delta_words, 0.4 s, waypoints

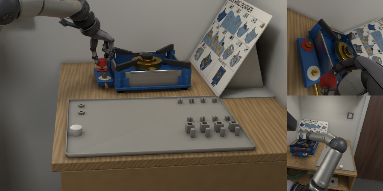R -126 445 1482, 0 100 -1, 74 0 67, 25, tips 13 20 104, 20 57 105, 5 57 105, -9 35 47. Base. Camera 549, 1 36 93, 100 -2 0

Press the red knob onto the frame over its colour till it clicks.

R left 6 down 6 away 103 tipaway 1 ccw 31 close 15t502517495i499491497m500492497r500500500 B500500500
